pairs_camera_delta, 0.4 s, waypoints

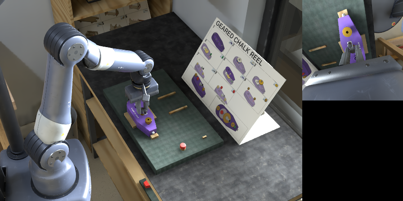R -33 32 1643, 1 71 71, -89 33 -32, 18. Base. Camera 1273, 0 -71 -71

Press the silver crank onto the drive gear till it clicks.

position x=+0 y=+5 z=+5 grip=-10 | base forward=+0 left=+0 turn_left=+0.0
